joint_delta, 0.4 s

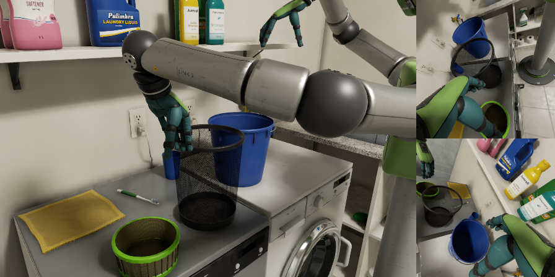R joints 119 23 -69 95 92 -95 49, 462 0 519, 0 0 -100, 89 45 0, 96, tips 15 -12 123, 21 106 124, 4 106 125, -13 107 122, -28 104 102. L joints 118 68 -109 67 122 -99 -68, 491 505 306, -17 18 -97, -29 93 22, 96, tips 15 12 123, 21 -106 124, 4 -106 125, -13 -107 122, -28 -104 102. Camera 102 969 544, 52 -78 -33, -83 -56 0

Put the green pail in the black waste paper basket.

R500500500499500500500500 L487497501491500508492500t500494501i500506501m500506500r500506500l500504502
